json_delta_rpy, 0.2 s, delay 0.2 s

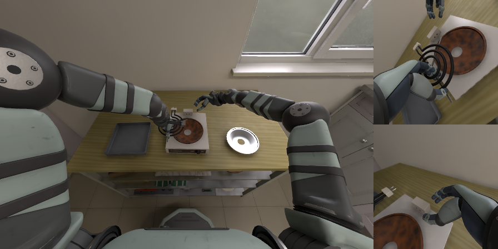R 664 -61 124, -19 71 -68, 98 16 -11, 40, tips 13 14 104, 20 66 105, 5 65 105, -8 34 55. L 481 83 126, -24 0 -97, -97 1 24, 32, tips 12 -16 104, 20 -60 106, 5 -60 105, -8 -34 54. Base. Head 0 50. Camera 133 -1 608, 64 0 -77, 0 -100 0

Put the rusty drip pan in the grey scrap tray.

{"right": {"position": {"x": -22.7, "y": -1.6, "z": 0.8}, "rotation": {"roll": -5.0, "pitch": -3.8, "yaw": 5.3}, "grip": 0.31, "thumb": {"thumb_x": 0.1, "thumb_y": 2.2, "thumb_z": 0.1}, "index": {"index_x": 0.0, "index_y": -4.1, "index_z": 0.0}, "middle": {"middle_x": 0.0, "middle_y": -3.5, "middle_z": 0.0}}, "left": {"position": {"x": 8.1, "y": 39.3, "z": 1.3}, "rotation": {"roll": 0.0, "pitch": 0.3, "yaw": 0.3}, "grip": 0.36}}
